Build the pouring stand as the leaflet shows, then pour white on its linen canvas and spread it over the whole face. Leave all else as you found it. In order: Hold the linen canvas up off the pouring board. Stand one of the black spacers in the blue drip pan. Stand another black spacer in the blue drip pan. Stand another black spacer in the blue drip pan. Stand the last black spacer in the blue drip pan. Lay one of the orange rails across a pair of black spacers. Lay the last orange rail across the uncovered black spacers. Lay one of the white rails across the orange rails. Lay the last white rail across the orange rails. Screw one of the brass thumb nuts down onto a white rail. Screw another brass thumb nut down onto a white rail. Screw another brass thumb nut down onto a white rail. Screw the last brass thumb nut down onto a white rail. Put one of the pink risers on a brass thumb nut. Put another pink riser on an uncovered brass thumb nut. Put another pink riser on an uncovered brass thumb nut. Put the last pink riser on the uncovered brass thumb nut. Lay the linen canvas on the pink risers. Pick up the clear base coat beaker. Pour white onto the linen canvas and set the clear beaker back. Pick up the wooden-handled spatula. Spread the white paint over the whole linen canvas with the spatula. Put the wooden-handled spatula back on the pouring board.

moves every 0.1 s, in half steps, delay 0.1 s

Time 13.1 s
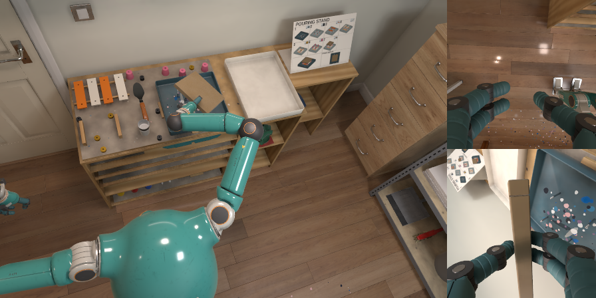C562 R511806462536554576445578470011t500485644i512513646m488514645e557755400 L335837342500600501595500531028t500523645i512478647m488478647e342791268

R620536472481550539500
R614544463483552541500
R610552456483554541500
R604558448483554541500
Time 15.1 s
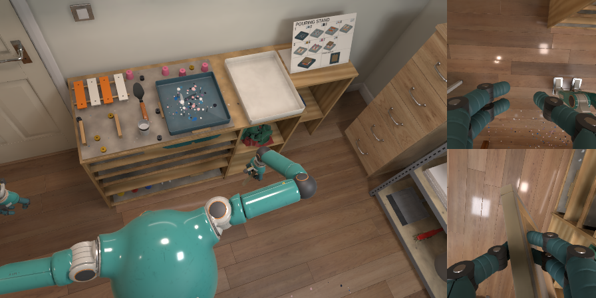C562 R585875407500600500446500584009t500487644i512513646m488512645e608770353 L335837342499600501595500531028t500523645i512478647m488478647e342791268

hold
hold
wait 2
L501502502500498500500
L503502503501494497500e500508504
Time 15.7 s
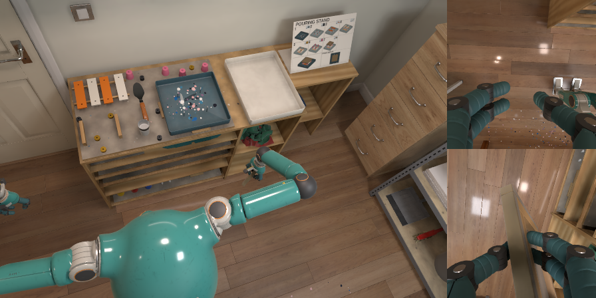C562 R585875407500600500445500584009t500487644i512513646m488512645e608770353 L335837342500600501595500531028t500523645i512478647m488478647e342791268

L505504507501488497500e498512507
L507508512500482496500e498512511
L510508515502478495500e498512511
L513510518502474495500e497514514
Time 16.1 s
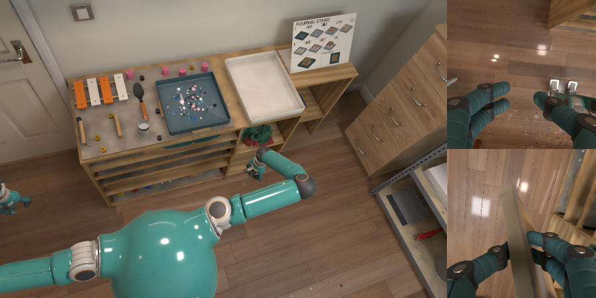C562 R585875407500600500445500584009t500487644i512513646m488512646e608770353 L336838343502600501592498539028t500523645i512478647m488478647e342793270

Re500502500 L517514523502470493500e496516519
L521514526501466491500e496520523
L523508532501462491500e496514523
L525518533498460490500e496520529
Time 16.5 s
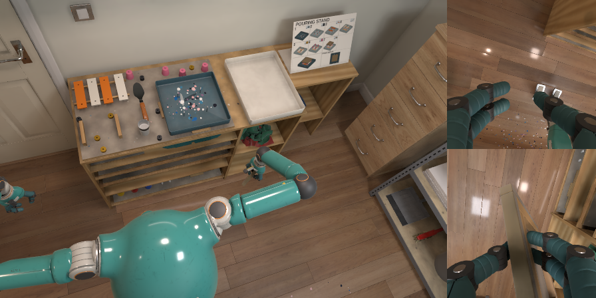C562 R585875407500600500445500584009t500487644i512513646m488512646e608770353 L340840348506600503581493558028t500523645i512478647m488478647e341796273

L530512540498458490500e496518534
L533510543498454488500e496518540
L537512546496452489500e497520542
L540506549494452489500
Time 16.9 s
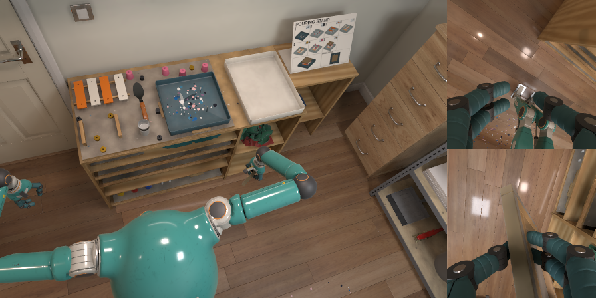C562 R585875407500600500445500584009t500487644i512513646m488512646e608770353 L346844356513599504559489580028t500523645i512478647m488478647e340800280

L543504552492450490500
L546502553490450491500e500506556
L548498553491450493500e500496558
L550494552489450493500e502496557
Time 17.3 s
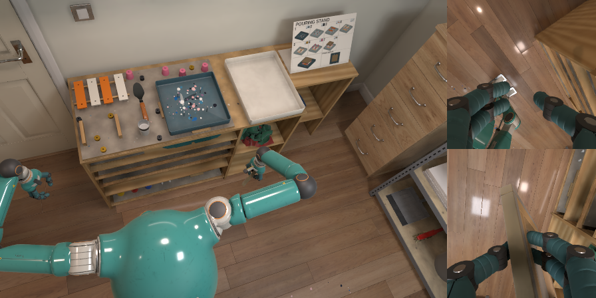C562 R585875407500600500445500584009t500487644i512513646m488512646e608770353 L355845367519598504525491596028t500523645i512478647m488478647e340803292

L553494549488450496500e504492561
L551488549489450498500e506486560
Rt500520490i500482492 L550486547487450501500e507484559
L547482544487450501500e509478558
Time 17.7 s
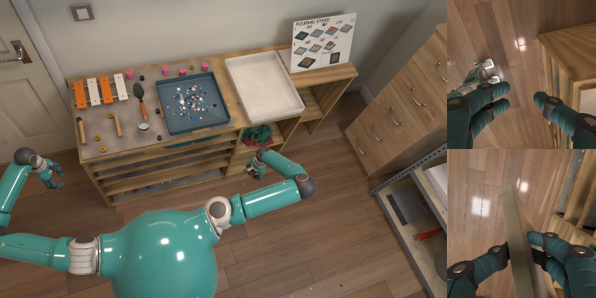C562 R585875407500600500445500584009t500487644i512513646m488512646e608770353 L366843378520598503489500599028t500523645i512478647m488478647e341801305

L545482541488450502500e510474556
L544480537489452506500e514470553
L541478534490454508500e515468550
L535476531492456507500e515464546
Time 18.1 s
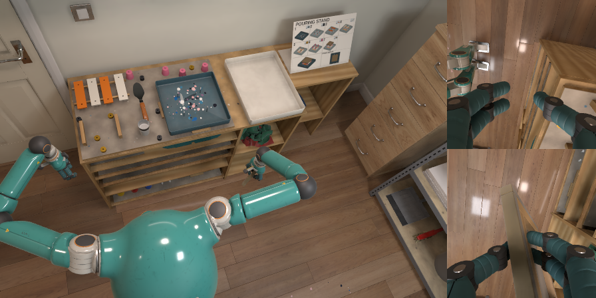C562 R585875407500600500445500584009t500487644i512513646m488512646e608770353 L376839387517599501454507589028t500523645i512478647m488478647e343796317

L532480528492458507500e514466542
L526476524495460508500e517462539
L525478521495462510500e517464534
L520476518498464511500e514464527
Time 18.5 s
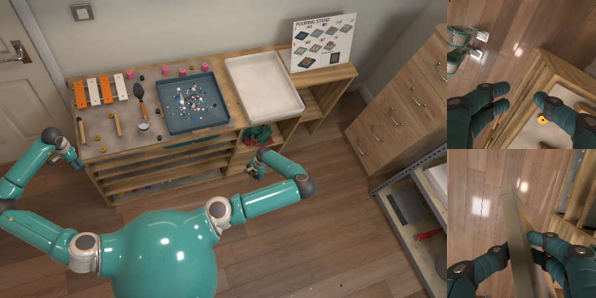C562 R585875407500600500445500584009t500487644i512513646m488512646e608770353 L383835393511599499429509569028t500523645i512478647m488478647e346788326

L516484515497468510500e513470523
L513482512498472507500e512472519
L511480511500476506500e509476514
L507488508500480506500e509480512
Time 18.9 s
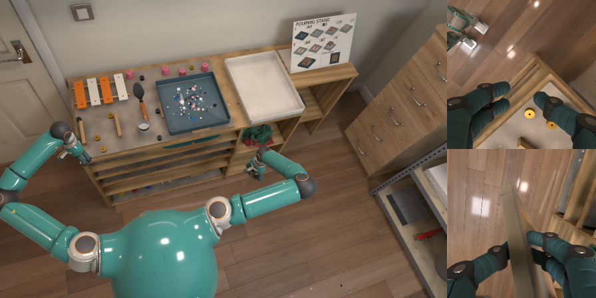C562 R585875407500600500445500584009t500487644i512513646m488512646e608770353 L387830397504600500414504550028t500523645i512478647m488478647e349781332

L505488507500486506500e507480506
L504494505501490504500e507486508
L503498501501494502500
L500498500
